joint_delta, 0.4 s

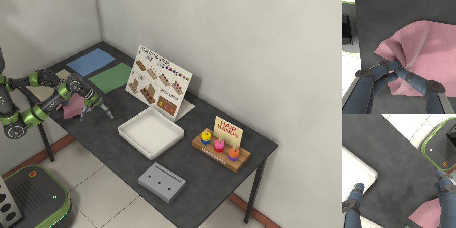R joints 21 -6 127 -15 -83 -159, 420 -382 943, 0 0 -100, -71 71 0, 126, tips 0 -75 146, 12 75 147, -12 74 147. L joints -44 1 100 -27 -73 -135, 430 -50 831, -1 0 -100, 100 0 -1, 0, tips 0 5 140, 12 -6 143, -12 -7 143. Torso joints 658. Base. Camera -278 -1570 2214, 53 50 -69, 69 -73 0

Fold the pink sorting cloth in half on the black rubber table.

Rt500500500i500499500m500499500 L506510522503478481500t500476484i500520489m500522488 B500500500
